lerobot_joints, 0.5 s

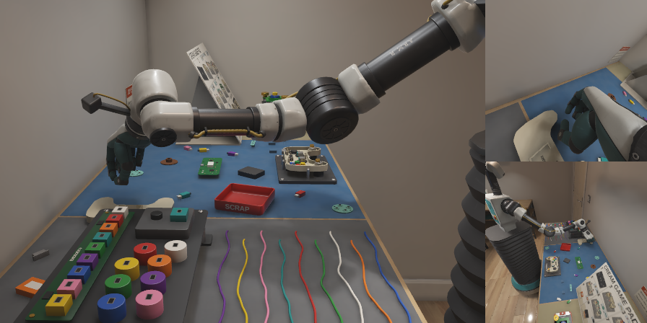R joints 33 39 59 -2 -79 86, 478 -666 46, 19 -3 -98, -17 -99 0, 4, tips 17 33 107, 19 60 108, 7 44 74, -10 41 66, -22 39 59. Torso joints 337. Base. Camera 836 147 372, -61 -73 -31, -76 64 0
{"j1.pos": 32.7, "j2.pos": 39.0, "j3.pos": 59.2, "j4.pos": -2.5, "j5.pos": -79.3, "j6.pos": 86.4, "grip.pos": 4, "thumb_x.pos": 17.5, "thumb_y.pos": 33.0, "thumb_z.pos": 106.7, "index_x.pos": 18.5, "index_y.pos": 60.4, "index_z.pos": 107.7, "middle_x.pos": 6.5, "middle_y.pos": 43.9, "middle_z.pos": 74.1, "ring_x.pos": -9.6, "ring_y.pos": 40.5, "ring_z.pos": 65.9, "little_x.pos": -21.7, "little_y.pos": 39.1, "little_z.pos": 59.1, "t1.pos": 337.1, "forward.pos": 0.0, "left.pos": 0.0, "turn_left.pos": 0.0}

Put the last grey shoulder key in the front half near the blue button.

{"j1.pos": 32.1, "j2.pos": 39.5, "j3.pos": 59.7, "j4.pos": -1.8, "j5.pos": -79.4, "j6.pos": 86.6, "grip.pos": 4, "thumb_x.pos": 17.5, "thumb_y.pos": 33.0, "thumb_z.pos": 106.8, "index_x.pos": 18.5, "index_y.pos": 60.4, "index_z.pos": 107.6, "middle_x.pos": 5.7, "middle_y.pos": 43.9, "middle_z.pos": 73.7, "ring_x.pos": -9.6, "ring_y.pos": 41.0, "ring_z.pos": 65.4, "little_x.pos": -21.5, "little_y.pos": 39.0, "little_z.pos": 59.1, "t1.pos": 337.1, "forward.pos": 70.0, "left.pos": 31.8, "turn_left.pos": 7.9}
